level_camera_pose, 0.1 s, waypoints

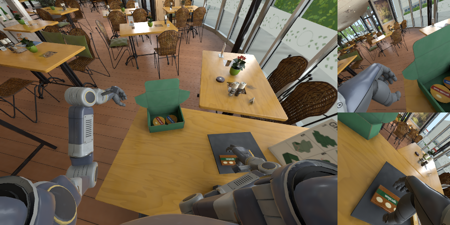R 351 655 187, 0 100 0, 0 0 100, 78, tips 15 1 124, 21 93 125, 4 93 125, -12 94 122, -28 95 107. L -247 449 433, 26 95 17, 12 15 -98, 28, tips 15 -25 124, 21 -68 125, 4 -69 125, -13 -69 121, -28 -71 109. Base. Head -3 52. Camera 696, 0 78 62, 100 0 0
R588664297500600500500500600078t500500500i500500500m500500500r500500500l500500500 L438612358526595517512515402028t500500500i500500500m500500500r500500500l500500500 B500500500 E500500

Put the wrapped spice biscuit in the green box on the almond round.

R588668297500600500501500600078l500500501 L438612358526595517511515402028t500499500 E505498
